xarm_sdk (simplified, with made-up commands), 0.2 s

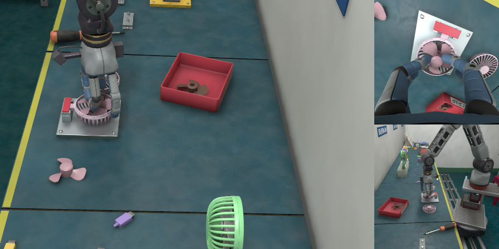R 606 -376 57, 0 0 -100, 73 68 0, 18, tips 18 -17 146, 18 17 145, -18 49 146, -18 -50 147. Base. Camera -259 -864 839, 72 24 -65, 36 -93 6
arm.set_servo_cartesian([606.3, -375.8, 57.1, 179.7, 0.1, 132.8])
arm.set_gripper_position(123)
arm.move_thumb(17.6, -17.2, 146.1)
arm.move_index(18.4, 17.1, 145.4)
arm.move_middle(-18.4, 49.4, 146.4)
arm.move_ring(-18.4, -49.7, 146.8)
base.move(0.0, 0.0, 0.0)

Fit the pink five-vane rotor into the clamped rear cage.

arm.set_servo_cartesian([606.3, -375.9, 53.0, 179.7, 0.6, 132.8])
arm.set_gripper_position(25)
arm.move_thumb(17.5, -9.3, 143.4)
arm.move_index(18.4, 7.9, 142.4)
arm.move_middle(-18.4, 49.7, 146.4)
arm.move_ring(-18.4, -49.3, 146.8)
base.move(0.1, 0.0, 0.0)
